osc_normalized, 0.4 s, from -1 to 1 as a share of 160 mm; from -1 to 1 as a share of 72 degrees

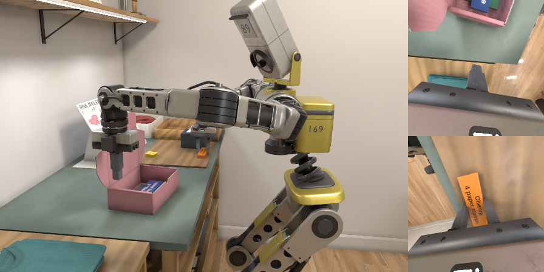R 319 -369 23, 0 0 -100, 100 -10 0, 34. L 504 323 162, 0 0 -100, -98 20 0, 0. Base. Camera 220 1199 499, 6 -97 -25, -100 -6 1

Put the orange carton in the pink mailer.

[0.003, 0.006, 0.255, 0.000, 0.000, 0.000, 0.56, 0.000, 0.000, 0.000, 0.000, 0.000, 0.000, 1.00, 0.000, 0.000, 0.000]
